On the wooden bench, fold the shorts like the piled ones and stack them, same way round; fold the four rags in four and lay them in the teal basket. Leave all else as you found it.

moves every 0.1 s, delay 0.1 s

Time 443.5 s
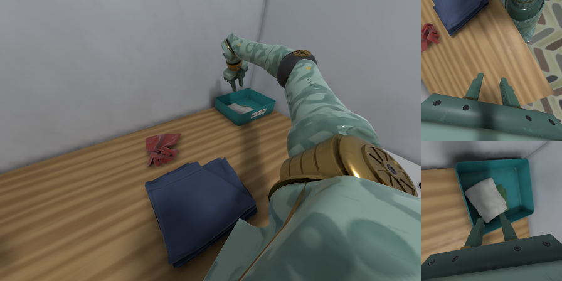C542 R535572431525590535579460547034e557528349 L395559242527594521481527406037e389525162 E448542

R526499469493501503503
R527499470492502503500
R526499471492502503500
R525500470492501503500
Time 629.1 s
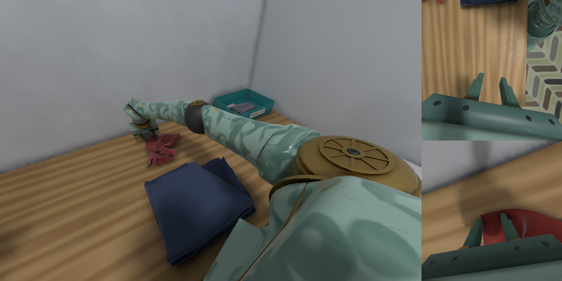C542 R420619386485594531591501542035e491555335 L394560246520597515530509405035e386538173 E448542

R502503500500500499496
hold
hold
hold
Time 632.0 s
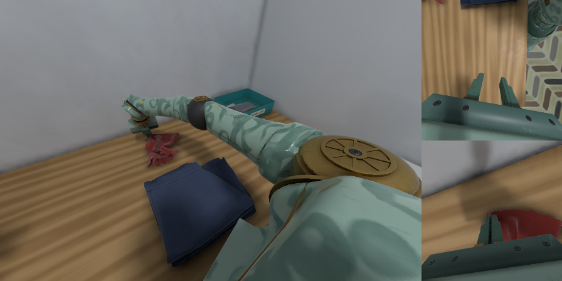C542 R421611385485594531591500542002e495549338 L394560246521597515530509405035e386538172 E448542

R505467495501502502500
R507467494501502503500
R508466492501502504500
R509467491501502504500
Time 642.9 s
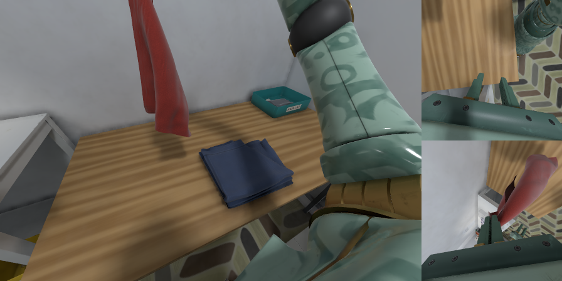C541 R484487354431570520550565443002e562506324 L408560284525597506491509401035e373538219 E471541

E613496
E583497
E549498
hold
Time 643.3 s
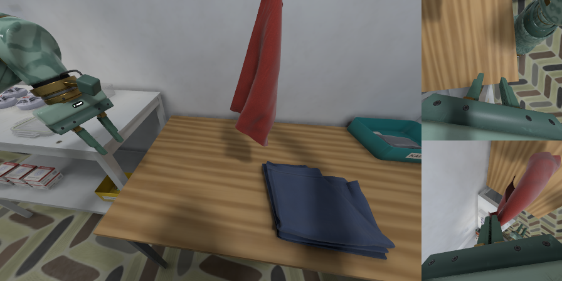C540 R538487349446570547521565427002e597506288 L440560317525597495450509414035e381539273 E496540

hold
hold
hold
hold
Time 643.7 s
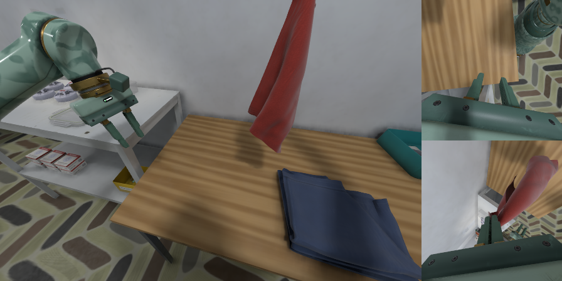C540 R548488345450570551515565426002e601506280 L447560321525597493443509418035e384539282 E500540

hold
hold
hold
hold
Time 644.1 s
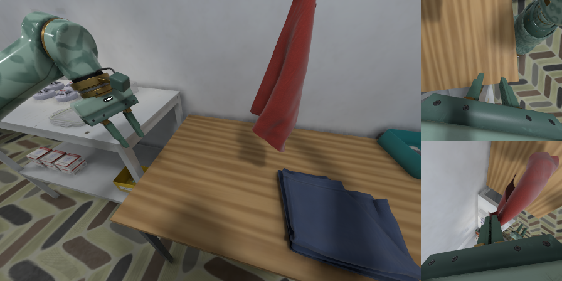C540 R548488345450570551515565426002e601506280 L447560321525597493443509418035e385539282 E500540

hold
hold
hold
hold
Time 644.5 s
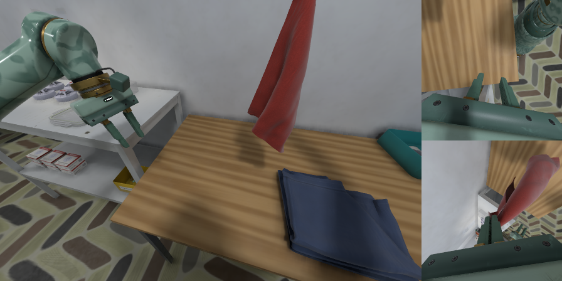C540 R548488345450570551515565426002e601506280 L447560321525597493443509418035e385539282 E500540

hold
hold
hold
hold
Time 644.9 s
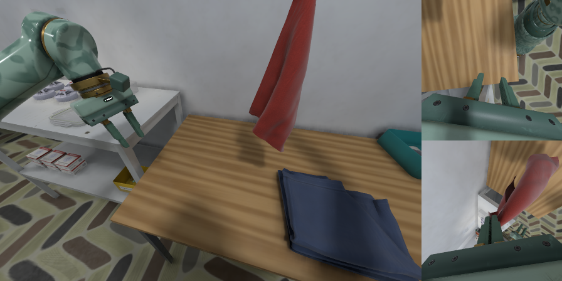C540 R548488345450570551515565426002e601506280 L447560321525597493443509418035e385539282 E500540

hold
hold
hold
hold
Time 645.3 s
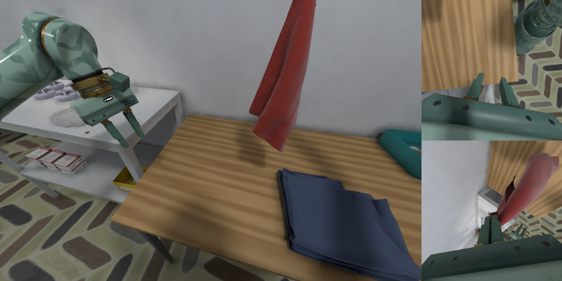C540 R548488345450570551515565426002e601506280 L447560321525597493443509418035e385539282 E500540

hold
hold
hold
hold
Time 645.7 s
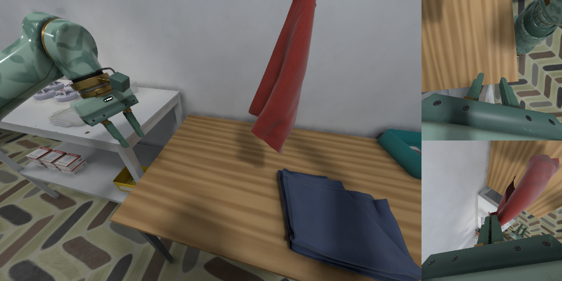C540 R548488345450570551515565426002e601506280 L447560321525597493443509418035e385539282 E500540

hold
hold
hold
hold
hold
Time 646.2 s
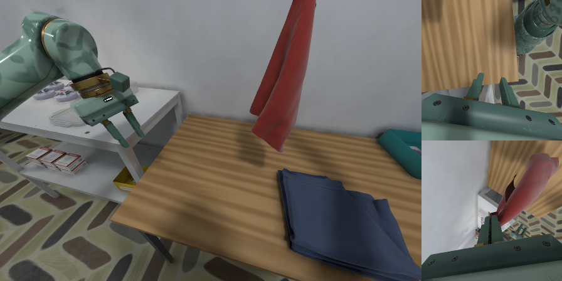C540 R548488345450570551515565426002e601506280 L447560321525597493443509418035e385539282 E500540

hold
hold
hold
hold
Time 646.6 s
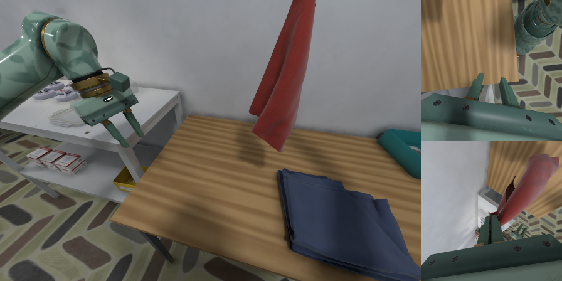C540 R548488345450570551515565426002e601506280 L447560321525597493443509418035e385539282 E500540

hold
hold
hold
L503498501499498497500
L507496502498496493500
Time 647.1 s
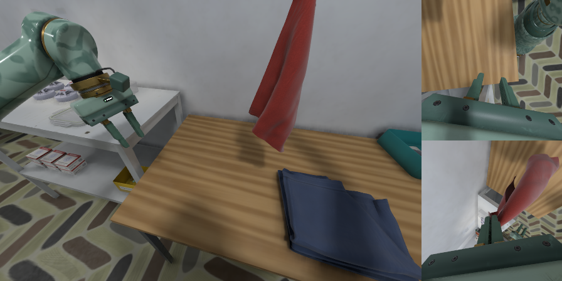C540 R548488345450570551515565426002e601506280 L448560322526596493444509417035e385539282 E500540

L511495504498494490500
L514494506497493487500
L516493507496492485500
L517493507496492485500
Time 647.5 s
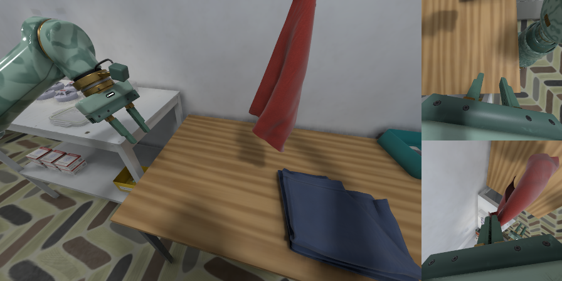C540 R548488345450570551515565426002e601506280 L452558324542591492454514412035e385543283 E500540

L517494508497492485500
L517494508497492486500
L519495508496492485500
L520495508496492485500
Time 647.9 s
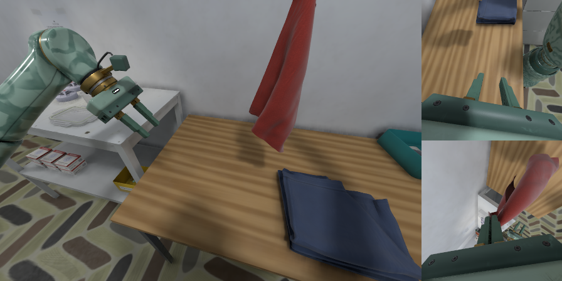C540 R548488345450570551515565426002e601506280 L460556327561579494468517407035e388551284 E500540

L520495509497492485500
L519495509497492485500
L520496509497492485500e513527501
L521497509497492486497
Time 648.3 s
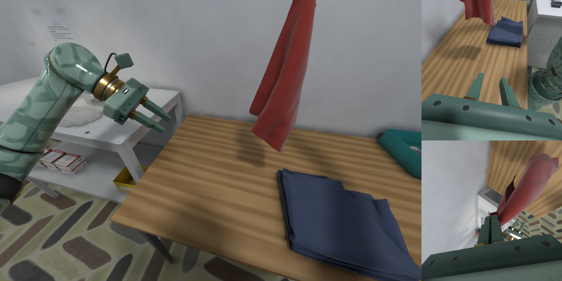C540 R548488345450570551515565426002e601506280 L469554332578563498484517403035e391560285 E500540

L522497510496492486500
L523497510496492485500
L523497511497492485500
L524497511497491485500
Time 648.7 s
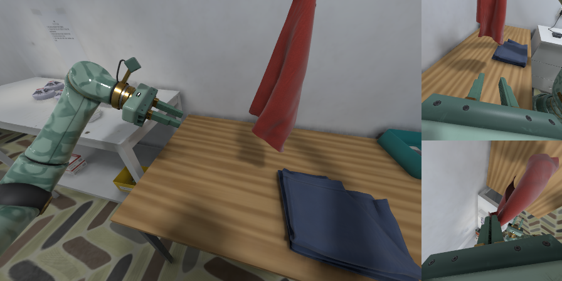C540 R548488345450570551515565426002e601506280 L478553336589545505499513401032e398571285 E500540

L524497512497491485500
L525497512496492485497
L525498512497492486497
L525498512497492486500e530524496
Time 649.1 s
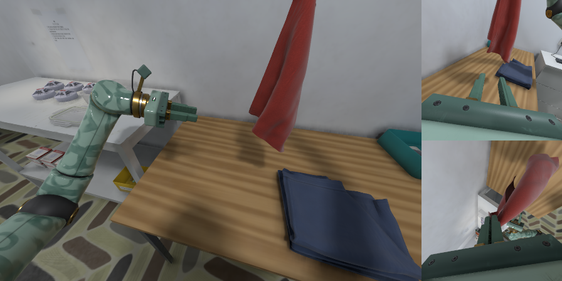C540 R548488345450570551515565425002e601506280 L489552342596525514513506401029e408582285 E500540

L522498510497493488500
L515499508498495492500
L508499504499497495500
L502499500500499498500
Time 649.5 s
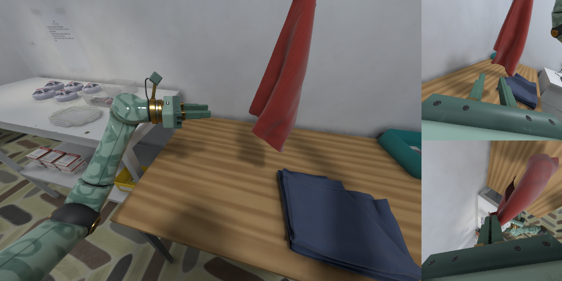C540 R548488345450570551515565426002e601506280 L497551346597511522522500403029e418590283 E500540

hold
hold
R499501497500498500500 L499502497500501500500
R497503494500495500500 L499504493500502500500
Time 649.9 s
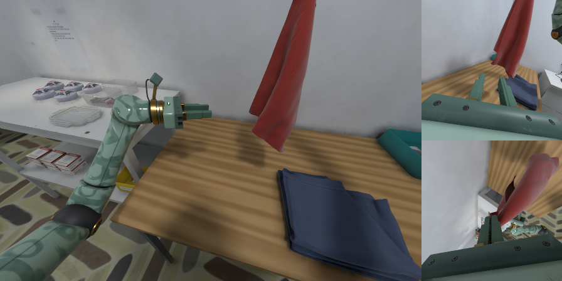C540 R547488345449570550516565426002e601506280 L498552346597510522522500403029e419591282 E500540

R495505492500492500500 L498505489500502500500
R494506490500489500500 L497506487500503500500
R494507489500488500500 L496508486500504500500
R494507489499488500500 L497508485501504500500
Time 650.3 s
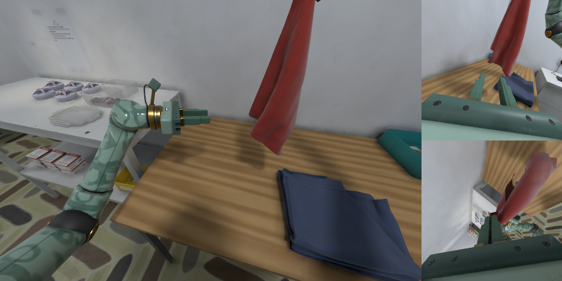C540 R546490342444570544526565429002e602508280 L497554341598510519519500402029e417593280 E500540

R494507490499488500500 L497507486500503500500
R494507490500489500500 L497506486500503500500
R494507490500489500500 L498507487500504500500
R494506490500488500500 L498507487500504500500
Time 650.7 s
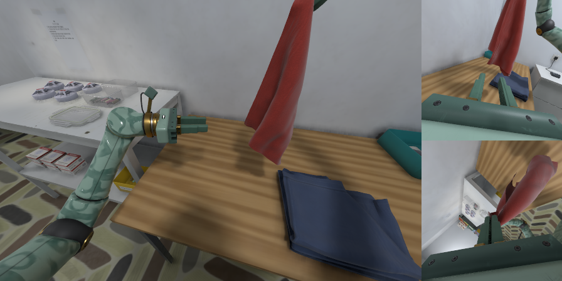C540 R543494337436570532539565435002e604511281 L495558335599510513513500401029e414596276 E500540

R494507490500488500500 L498507486500504500500
R495506490500489500500 L498507487500504500500
R495506490499489500500 L498506487500503500500e499505493
R495506491499488500500 L498506487500503500500e499506492
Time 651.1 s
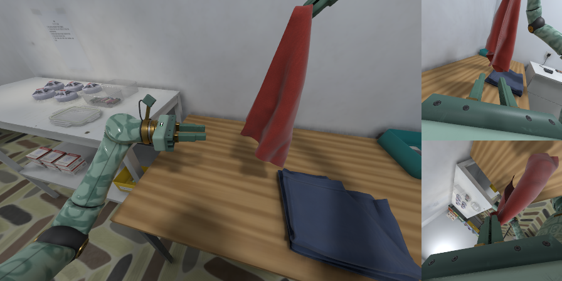C540 R541497333432570520549565442002e604513282 L494561329599510508508500400029e413598273 E500540

R494506491500488500500 L499506487500503500500
R495506491500489500500 L500507488500503500500
R495506491500489500500 L501506487500503500500
R495506491500488500500 L501506487500503500500
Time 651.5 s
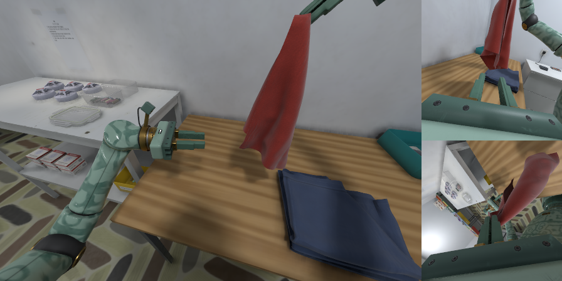C540 R539499330429570510558565450002e603515283 L494564325599510504504500400029e412600270 E500540

R495506492500488500500 L502506488500503500500
R495506492500489500500 L502505488500503500500
R496505491500489500500 L503506487500503500500
R496504491500488499500 L503506487500503500500
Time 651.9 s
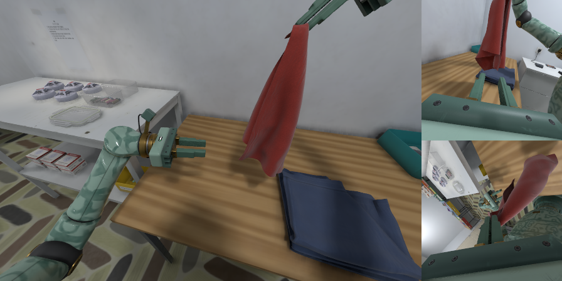C540 R536502326428570497565565461002e602516284 L495567320599510500500500400029e411602267 E500540

R495505492500488499500 L503505488500503500500
R495505493500489500500 L503505489500503500500
R497504494500491500500 L503504491
R498503495500494500500 L503502493500502501500
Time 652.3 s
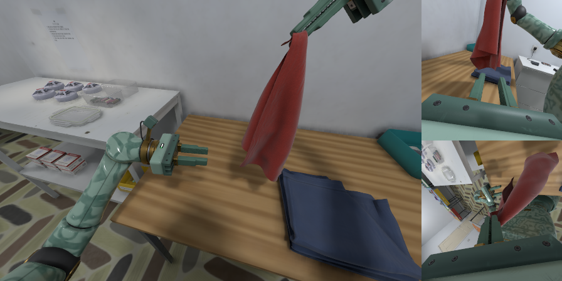C540 R534504323430570484571565474002e600515286 L496569314599510496496500400029e411603264 E500540

R499501497500497500500 L501501495
L500500498
R500499499
hold
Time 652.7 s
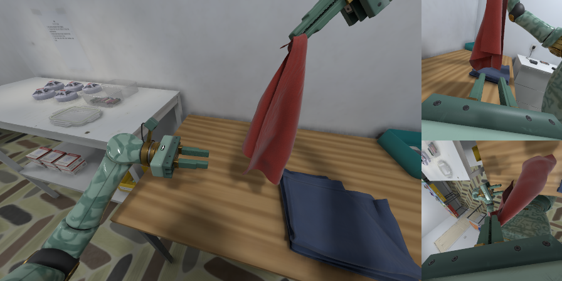C540 R534505323431570482572565476002e599515286 L497570313599511495495500400029e411603264 E500540

hold
hold
hold
hold
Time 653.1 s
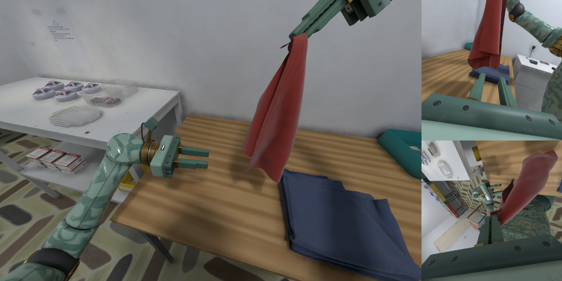C540 R534505323431570482572565476002e599515286 L497570313599511495495500400029e411603264 E500540

hold
hold
hold
hold
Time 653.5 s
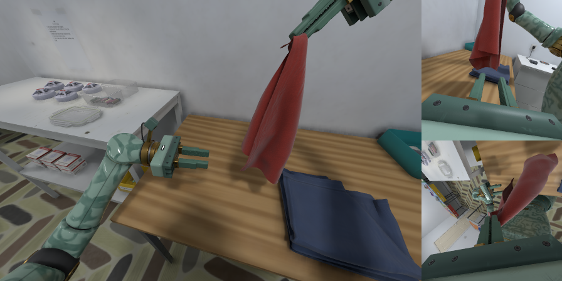C540 R534505323431570482572565476002e600515286 L497570313599511495495500400029e411603264 E500540

hold
hold
hold
hold
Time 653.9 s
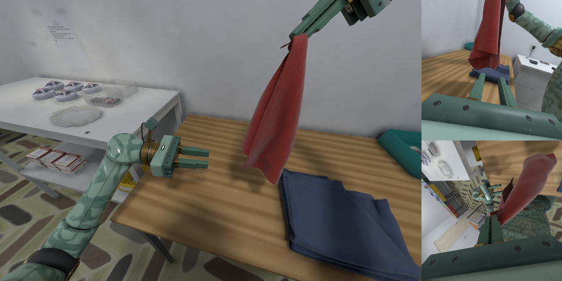C540 R534505323431570482572565476002e600515286 L497570313599511495495500400029e411603264 E500540

hold
hold
hold
hold
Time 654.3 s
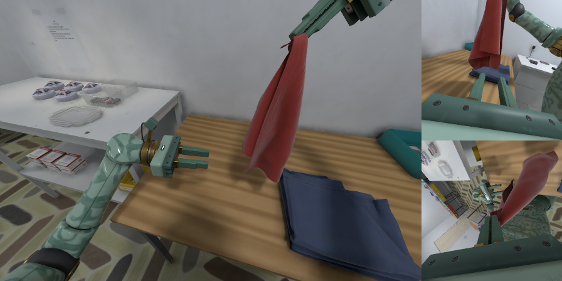C540 R534505323431570482572565476002e600515286 L497570313599511495495500400029e411603264 E500540

hold
hold
hold
hold
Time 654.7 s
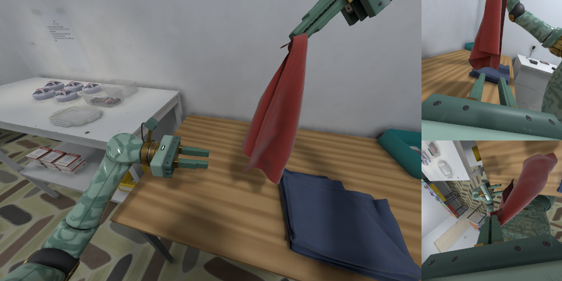C540 R534505323431570482572565476002e600515286 L497570313599511495495500400029e411603264 E500540

hold
hold
hold
L502500496501498500500
L505501493502496500500
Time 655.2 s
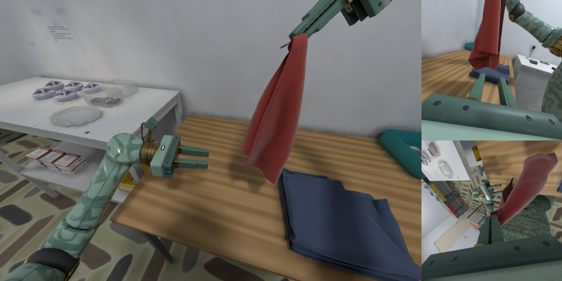C540 R534505323431570482572565476002e600515286 L497570313599511495495500400029e411604264 E500540

L508502490503494500500
L511502488504493500500e507511485
L512502489504493500500
L513502491503493500500
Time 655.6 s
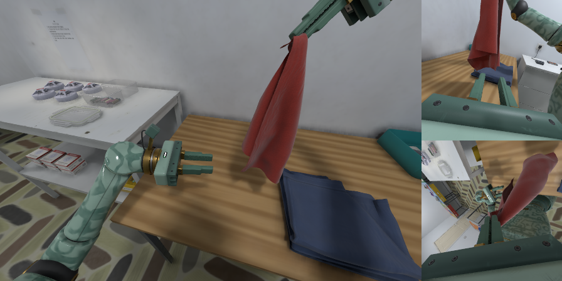C540 R534505323431570482572565476002e600515286 L500571310599511503503504400029e412607259 E500540

L513502492503492500500
L513501493504492500500
L514501495503493500500
L515502497503495500500
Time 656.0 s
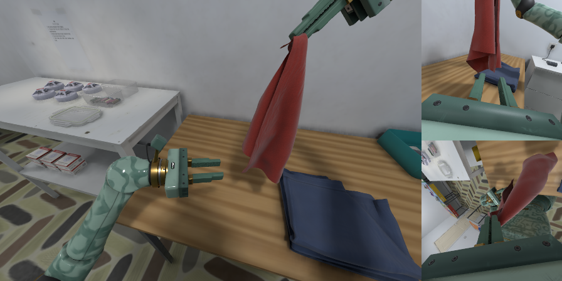C540 R534505323431570482572565476002e600515286 L507572306598511517516510402029e417611253 E500540

L515502499503495500500
L515501501502495501500
L513501502501496501500
L509501502501498500500
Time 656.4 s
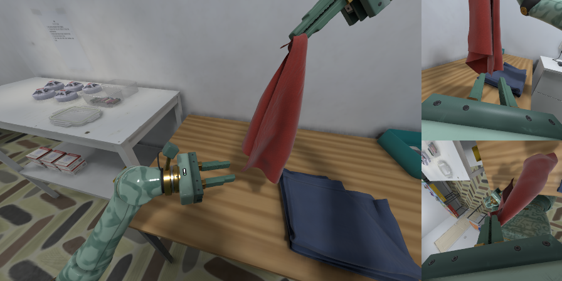C540 R534505323431570482572565476002e600515286 L513573306597511524522513403029e421613252 E500540

L504500501501499500500
L501500500
hold
hold
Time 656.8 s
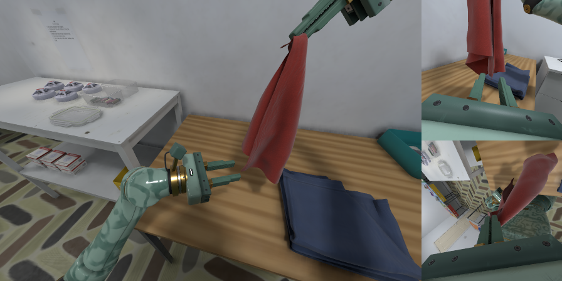C540 R534505323431570482572565476002e599515286 L515573307596511526524514404029e423613253 E500540

L502500500
L504500500
L507500501
L509500502
L510500503
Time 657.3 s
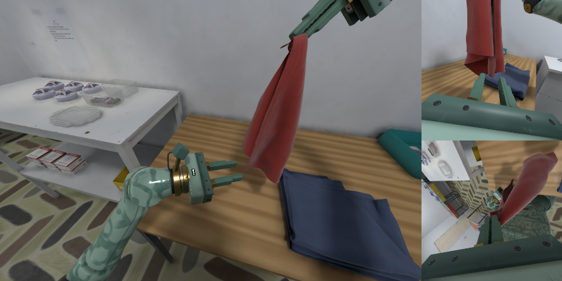C540 R534505323431570482572565476002e600515286 L517574307596511526524514404029e424613253 E500540

L509500502
L509500502
L509500503
L507500503
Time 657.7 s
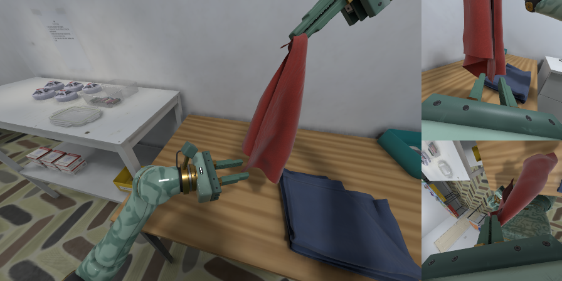C540 R534505323431570482572565476002e600515286 L521574309596511526524514404029e428613255 E500540

L504500502
L502499501
L501499500
hold
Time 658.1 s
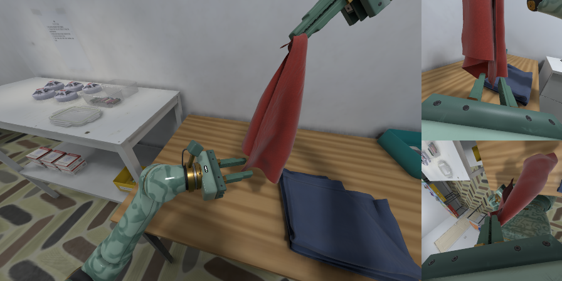C540 R534505323431570482572565476002e600515286 L523574310596511526524514404029e429613256 E500540

hold
L500500499500500500485
hold
hold
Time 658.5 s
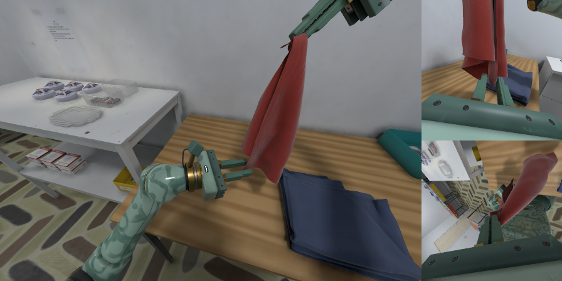C540 R534505323431570482572565476002e600515286 L523574310596511526524514404014e430613256 E500540

hold
L500499500500500500486
hold
hold
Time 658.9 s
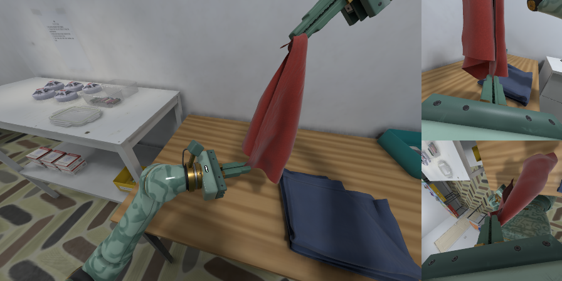C540 R534505323431570482572565476002e600515286 L523574310596511526524514404002e430613256 E500540

hold
hold
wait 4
L499499499
R501499500500502498500 L495497500500500502500
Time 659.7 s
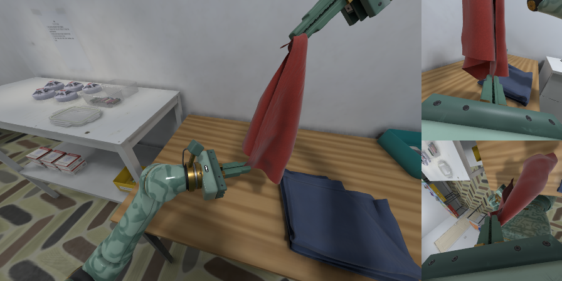C540 R534505323431570482572565476002e599515286 L523574310596511526524514404002e430613256 E500540

R503499502499505497500 L491495502499500504500
R504498503499508495500 L486492505499500507500
R506498503499510493500 L483490507499501509500e487486523
R506498503500511492500 L481489507499501510500
